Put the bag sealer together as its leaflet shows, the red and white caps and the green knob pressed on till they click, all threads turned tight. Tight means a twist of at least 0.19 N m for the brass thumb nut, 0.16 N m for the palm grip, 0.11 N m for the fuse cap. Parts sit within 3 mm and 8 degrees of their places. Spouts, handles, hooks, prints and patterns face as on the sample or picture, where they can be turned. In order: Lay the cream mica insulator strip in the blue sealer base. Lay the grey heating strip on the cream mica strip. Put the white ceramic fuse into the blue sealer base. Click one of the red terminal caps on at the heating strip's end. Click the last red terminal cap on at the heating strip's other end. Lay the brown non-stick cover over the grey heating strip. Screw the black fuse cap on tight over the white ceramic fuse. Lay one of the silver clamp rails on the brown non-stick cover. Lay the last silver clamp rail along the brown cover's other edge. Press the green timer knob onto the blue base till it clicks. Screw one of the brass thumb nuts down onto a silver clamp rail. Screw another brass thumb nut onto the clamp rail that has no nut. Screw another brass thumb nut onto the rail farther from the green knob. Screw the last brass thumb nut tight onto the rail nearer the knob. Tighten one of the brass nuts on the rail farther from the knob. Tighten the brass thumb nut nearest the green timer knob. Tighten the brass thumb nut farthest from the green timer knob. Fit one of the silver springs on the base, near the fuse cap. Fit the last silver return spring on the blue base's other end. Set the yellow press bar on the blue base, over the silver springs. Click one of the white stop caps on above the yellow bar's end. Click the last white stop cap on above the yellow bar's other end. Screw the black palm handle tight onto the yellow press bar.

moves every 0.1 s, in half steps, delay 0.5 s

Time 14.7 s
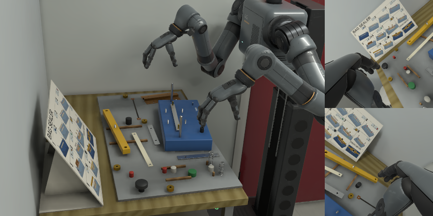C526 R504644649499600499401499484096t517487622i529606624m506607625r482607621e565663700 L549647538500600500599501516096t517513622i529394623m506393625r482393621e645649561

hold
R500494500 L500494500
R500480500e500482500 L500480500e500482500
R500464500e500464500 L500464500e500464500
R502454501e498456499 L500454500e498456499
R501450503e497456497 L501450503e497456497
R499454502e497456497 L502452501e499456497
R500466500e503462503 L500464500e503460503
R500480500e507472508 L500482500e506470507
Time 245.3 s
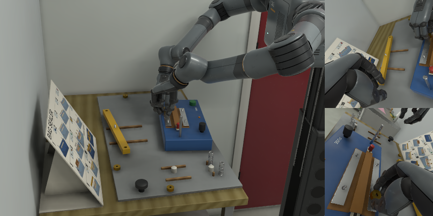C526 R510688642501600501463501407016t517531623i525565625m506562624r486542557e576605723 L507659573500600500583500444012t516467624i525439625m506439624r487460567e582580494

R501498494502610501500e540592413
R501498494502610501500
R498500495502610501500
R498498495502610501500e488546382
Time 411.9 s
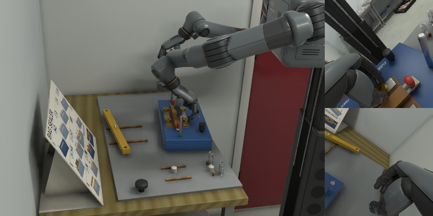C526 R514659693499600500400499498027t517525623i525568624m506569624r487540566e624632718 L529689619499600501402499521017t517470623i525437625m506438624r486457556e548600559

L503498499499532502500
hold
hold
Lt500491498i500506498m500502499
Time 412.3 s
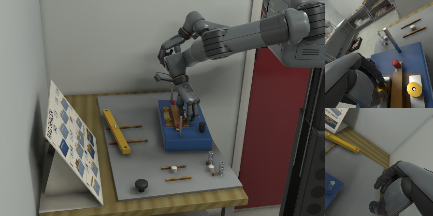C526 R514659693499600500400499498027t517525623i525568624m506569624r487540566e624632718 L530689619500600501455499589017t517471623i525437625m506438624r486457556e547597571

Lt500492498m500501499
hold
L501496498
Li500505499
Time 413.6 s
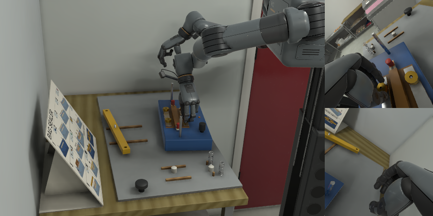C526 R514659693499600500400499498027t517525623i525568624m506569624r487540566e624632718 L530688619500600501468499595017t517471623i525437625m506438624r486457556e547596571

L499502497500396500500t500503500r500501505
L498500499502396501500m500497501r500503506
L501500498502396501500m500498501r500502507e501506426
L501498498502396501500r500501505
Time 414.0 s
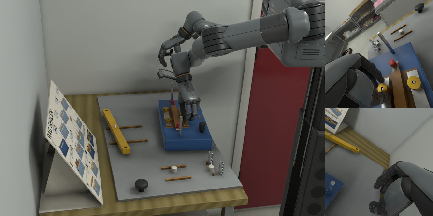C526 R514659693499600500400499498027t517525623i525568624m506569624r487540566e624632718 L530687619499600501448499586019t517472624i525436625m506438624r486457556e547596570

L501498498503396499500r500500504e511500408
L500500500503394499500
L502500501500394500500r500500502e523492405
L503500499502396501500
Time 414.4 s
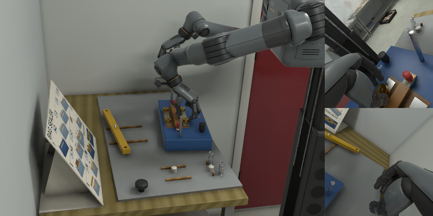C526 R514659693499600500400499498027t517525623i525568624m506569624r487540566e624632718 L530687618498600500401498513027t517475624i525431625m506432624r487459561e547600557

L503500499501400503500e521470424
L503500499501414503500
L504500502502428501500e522494455
L505500504502434501500e539532454
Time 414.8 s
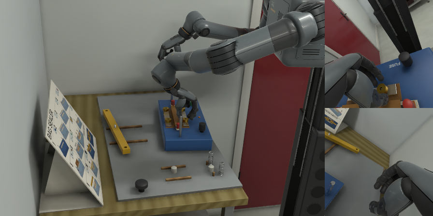C526 R514659693499600500400499498027t517525623i525568624m506569624r487540566e624632718 L529687618499600499416499446027t517475624i526431625m506432625r487460566e550600542

L505500504502434501500
L505498502503432503500
L504498502501428503500
L504500502501414503500
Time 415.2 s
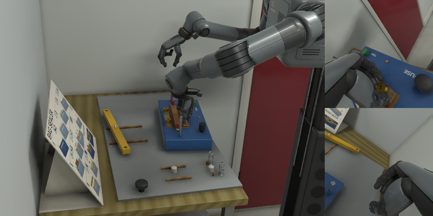C526 R514659693499600500400499498027t517525623i525568624m506569624r487540566e624632718 L529687618499600498475498403027t517475624i526431625m506432625r487460567e554595526

L501500503500402504500
L500500504500396504500
L500500504498394504500e566590567
L501500503498394504500
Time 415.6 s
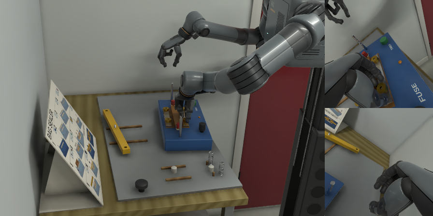C526 R514659693499600500400499498027t517525623i525568624m506569624r487540566e624632718 L530687618501600499526499403027t517475624i526431625m506432625r487460567e564606517

L499500502498396504500e539564597
L501500503499396502500
L500498504497404501500e520536606
L503498503497444501500
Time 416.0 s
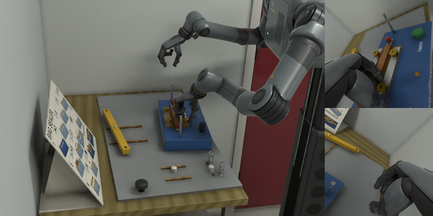C526 R514659693499600500400499498027t517525623i525568624m506569624r487540566e624632718 L530688618501600500588499453028t517475624i526431625m506432625r487460567e586633524

L501498503497482501500
hold
hold
hold
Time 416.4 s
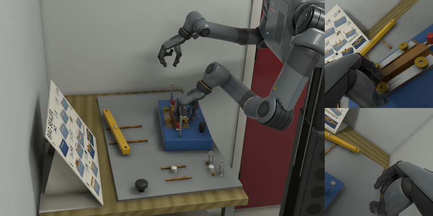C526 R514659693499600500400499498027t517525623i525568624m506569624r487540566e624632718 L530688618501600501598499521027t517475624i525432625m506432625r487460567e593643540

hold
L498500504
L498502504
hold
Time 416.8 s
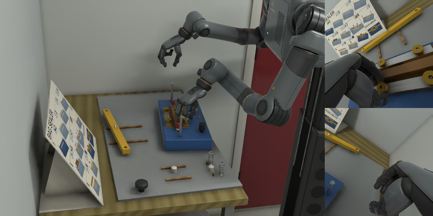C526 R514659693499600500400499498027t517525623i525568624m506569624r487540566e624632718 L530688618501600500589499545027t517475624i525432624m506432625r487460567e594645549

hold
Li500498501
Lt500499500m500501500
Lt500495500i500504500m500505500
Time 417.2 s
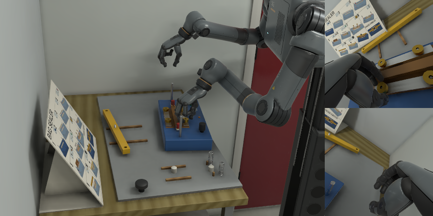C526 R514659693499600500400499498027t517525623i525568624m506569624r487540566e624632718 L530688618501600500589499545027t517475624i525432624m506432625r487460567e594645549

L498502499500502500500i500505500
L498502499500504500500t500495500m500505500
L500500500500506500500t500499500i500501500m500501500
L500500500500532500500t501494498i500502499m500502499r500500499
L500500500500572500500t501489497i500505498m500504498r500500497
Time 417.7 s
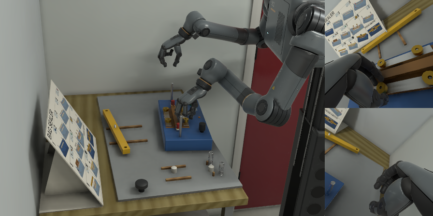C526 R515659693499600500400499498027t517525623i525568624m506569624r487540566e624632718 L530688619501600500589499545026t517475624i525433625m506432625r487460567e593645549

L501500498500598500500e473458395
L499498497502604501500t501490497m500504498r500500497
L499498497503606499500t501489497i500506498m500504498r500500497
L500498500501606498500i499507498m500505498r500500497e445420422
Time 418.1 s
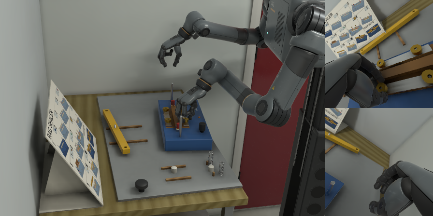C526 R514659693499600500400499498027t517525623i525568624m506569624r487540566e624632718 L530688619501600500592499539019t517472624i525436625m506436625r487460567e593645548

L500498500500606500500t499489497r500500497
L500498500501606498500
L500498500503594499500r500500497e406386488
L498498499503576499500
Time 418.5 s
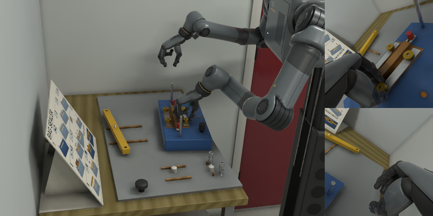C526 R514659693499600500400499498027t517525623i525568624m506569624r487540566e624632718 L530689618500600499595500469017t518470623i525436624m506437624r487460563e588637529

L498498499501566498500
L498498499499562497500t501489497r500499499e429408545
L496498498498562499500
L498498499500560500500
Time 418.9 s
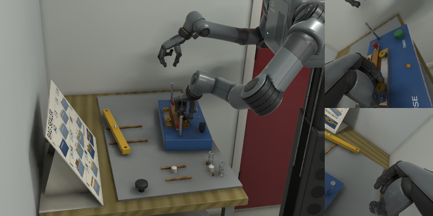C526 R514659693499600500400499498027t517525623i525568624m506569624r487540566e624632718 L530689618499600498545499410016t517470623i525436624m506437624r487460560e574618517

L497498501500562500500r500499499e494524528
L497498501501576498500
L499498502501594498500
L499498502498604499500
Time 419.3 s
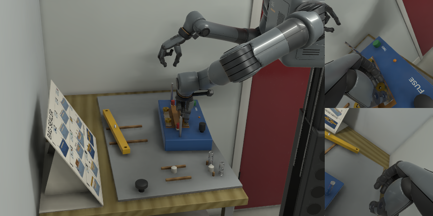C526 R514659693499600500400499498027t517525623i525568624m506569624r487540566e624632718 L530688618499600499496499400016t517470623i525436624m506437624r487459558e557596522

L499498502498606499500
L499498502498606499500e480502598
L501498503498606499500
L501498503498606499500
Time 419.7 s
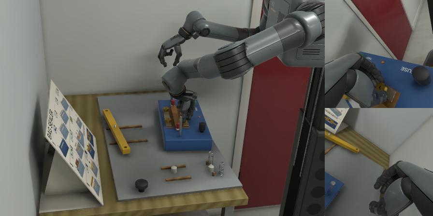C526 R515659693499600500400499498027t517525623i525568624m506569624r487540566e624632718 L529688618498600500438499422016t518469623i525436624m506437624r487458557e552599534

L501498503498606499500e498490582
L502498501498606499500t498490497r500499500
L502498501497606501500
L500498500499606502500t497491498m500503499e498480534
